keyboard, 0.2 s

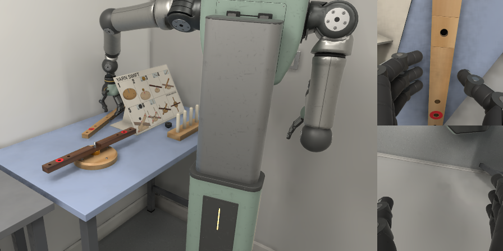R 541 572 1277, 0 100 1, -94 0 34, 126, tips 0 -75 145, 23 74 147, 0 74 147, -23 74 147. L -367 606 1580, 0 100 0, -97 0 23, 47, tips 0 33 145, 23 -32 147, 0 -31 147, -23 -31 146. Base. Camera 1477, 2 39 92, 100 -5 0

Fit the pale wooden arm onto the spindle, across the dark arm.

L> f12 e1 x4 thumb 0 -2 0 index 0 4 -1 middle 0 3 0 ring 0 3 0
